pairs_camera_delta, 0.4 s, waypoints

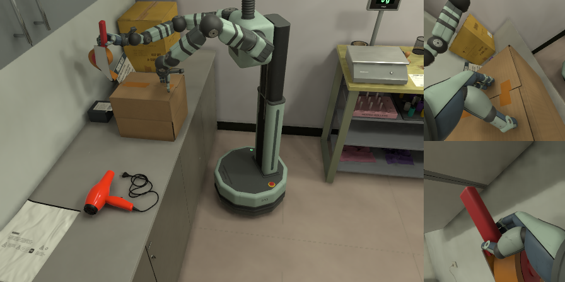R -526 -475 1554, -17 64 -74, -90 -40 -14, 15, tips 13 22 104, 17 52 105, 3 48 105, -10 45 102. L -228 -283 1643, 3 75 67, 24 64 -73, 81, tips 13 9 102, 18 -89 104, 4 -90 105, -11 -90 102. Base. Camera 1895, -4 -76 -64

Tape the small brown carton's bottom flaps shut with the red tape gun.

R: position x=+4 y=+33 z=+22 rotation rx=-0.9 ry=+4.0 rz=-4.1 grip=-15 thumb thumb_x=+4 thumb_y=+46 thumb_z=-28 index index_x=-1 index_y=-28 index_z=-15 middle middle_x=+2 middle_y=-19 middle_z=-12 ring ring_x=+1 ring_y=-4 ring_z=-2 | L: position x=+1 y=+6 z=+4 rotation rx=+0.5 ry=+0.1 rz=-0.3 thumb thumb_x=+0 thumb_y=-3 thumb_z=+0 index index_x=+0 index_y=+0 index_z=+0 middle middle_x=-1 middle_y=+0 middle_z=+0 ring ring_x=+1 ring_y=+1 ring_z=+0 | base forward=+0 left=+0 turn_left=+0.0
